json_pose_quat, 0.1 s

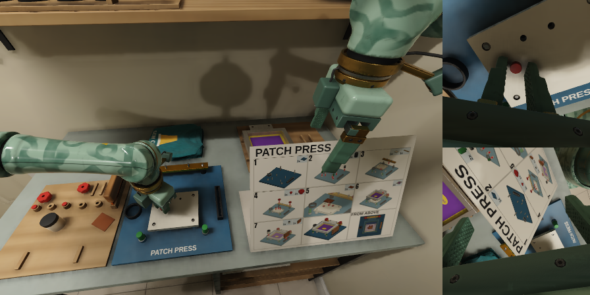R 396 -186 325, 0 0 -100, -99 17 0, 110. L 393 182 60, 0 0 -100, -50 -86 0, 22. Base. Camera 150 2 551, 71 1 -71, 2 -100 0
{"right": {"position": [0.396, -0.186, 0.325], "rotation": [0.000, -0.645, 0.764, -0.002], "gripper": 0.110}, "left": {"position": [0.393, 0.182, 0.060], "rotation": [0.001, -0.965, 0.261, -0.002], "gripper": 0.022}, "base": [0.000, 0.000, 0.000]}

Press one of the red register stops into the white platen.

{"left": {"position": [0.392, 0.182, 0.060], "gripper": 0.027}}
